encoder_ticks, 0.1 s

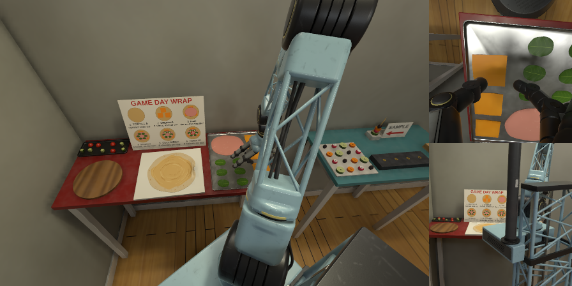R joints 59 27 9 126 -11 27 -101, 378 -403 83, -1 -1 -100, 51 86 -1, 46, tips 0 -36 176, 30 125 157, 0 34 178, -30 124 157. Torso joints 585. Base. Camera 5 153 839, 56 -43 -71, -60 -80 0
2723,2357,2155,3484,1920,2357,904,46,0,-36,176,30,125,157,0,34,178,-30,124,157,585,0,0,2048

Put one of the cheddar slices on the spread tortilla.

2735,2367,2148,3479,1912,2350,893,46,0,-36,176,30,125,158,0,34,178,-30,124,157,586,0,0,2048
